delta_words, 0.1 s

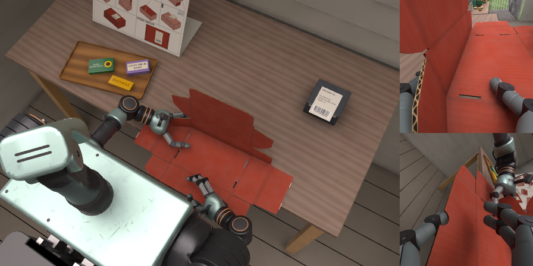R -97 1228 355, -66 34 67, 22 -77 60, 50, tips 0 -35 146, 12 33 147, -12 33 147. L -101 1230 551, 89 38 -26, -34 14 -93, 65, tips 0 43 145, 12 -40 147, -12 -39 147. Base. Camera 2030, -5 91 41, 100 6 0

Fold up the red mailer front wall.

R right 6 up 29 away 10 tipaway 0 close 1t500500500i500500500m500500500 L left 1 down 12 tipaway 2 close 2t500499501i500501500m500499500 B500500500
